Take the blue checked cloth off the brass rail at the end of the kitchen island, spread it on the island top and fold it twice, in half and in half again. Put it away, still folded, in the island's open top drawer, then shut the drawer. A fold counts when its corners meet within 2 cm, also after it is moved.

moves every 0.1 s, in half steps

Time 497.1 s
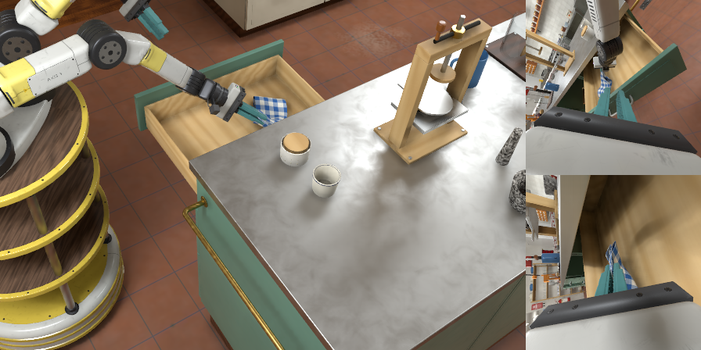C550 R518851602586551493449580468004e406755572 L437808651568553450440580503016e414708629

R449538470514510510500
R447540472515508512500
R452538473513508512500
R459534474510508511500
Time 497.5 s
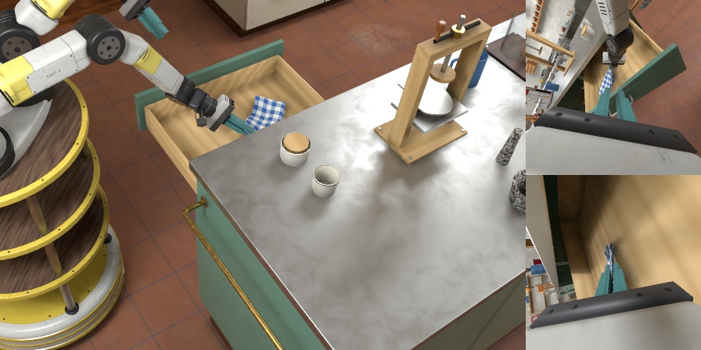C550 R508860596581559493441578480004e406751571 L437808651568553450440580503016e414708629

R468524482509506507515
R482508492
R490498489
R485496471
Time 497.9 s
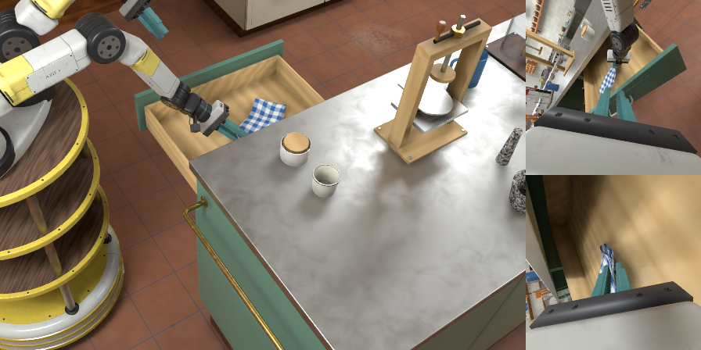C550 R503863594579561494439577484019e407749570 L437808651568553450440580503016e414708629

R479490459499500503500
R469478462500500506500
R462458478502502510500
R457440494500504513500e474428499
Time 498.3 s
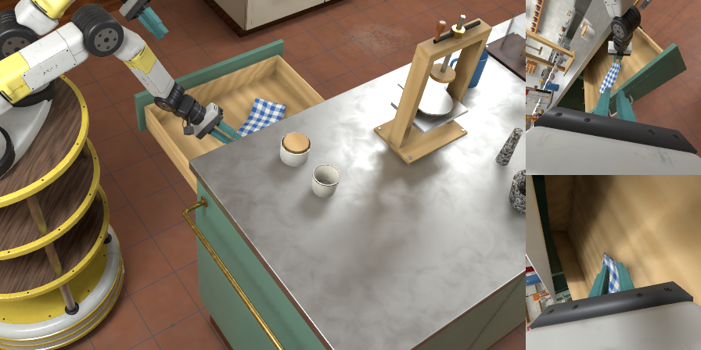C550 R497858587576565494435575485019e406739567 L437808651568553450440580503016e414708629

R457428511499504509500e461428510
R458420524498508505500
R460416531496510501500
R462414535496510499500
